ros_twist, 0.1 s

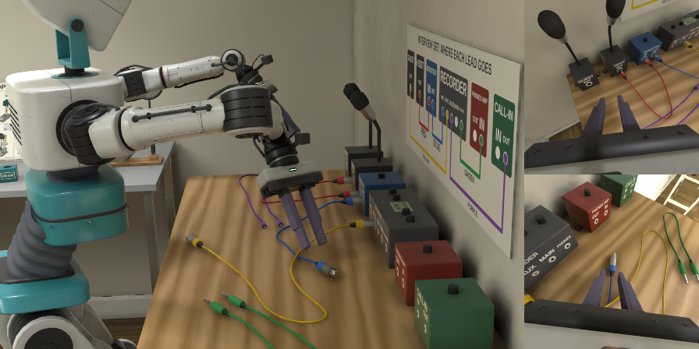R 446 -361 55, 5 -59 -81, -100 -8 0, 30. L 684 189 154, 46 -45 -76, -70 -72 1, 29. Base. Camera -215 -1595 598, 39 88 -27, 91 -42 -4

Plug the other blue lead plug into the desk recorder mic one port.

right_twist: {linear: {x: 0.015, y: -0.103, z: -0.088}, angular: {x: 0.00, y: 0.00, z: 0.00}}
right_gripper: {position: 0.030}
left_twist: {linear: {x: 0.000, y: 0.000, z: 0.000}, angular: {x: 0.00, y: 0.00, z: 0.00}}
left_gripper: {position: 0.029}
cmd_vel: {linear: {x: 0.000, y: 0.000}, angular: {z: 0.00}}
